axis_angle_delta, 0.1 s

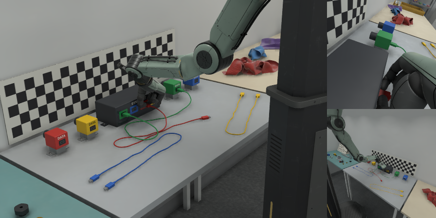R 681 142 40, 29 14 -95, 33 -94 -4, 3, tips 19 40 128, 24 70 132, 8 54 75, -14 52 67. Base. Camera -908 787 744, 84 -38 -39, -43 -90 -3

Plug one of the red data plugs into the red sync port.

position: 0.4 0.4 0.0; rotation: 0.72 -0.33 0.61 0.3; gripper: 0.0; thumb: 0.3 0.7 -0.3; index: 0.2 -0.8 -0.4; middle: 0.0 -0.1 0.1; ring: 0.0 -0.1 0.0
base: 0.0 0.0 0.0
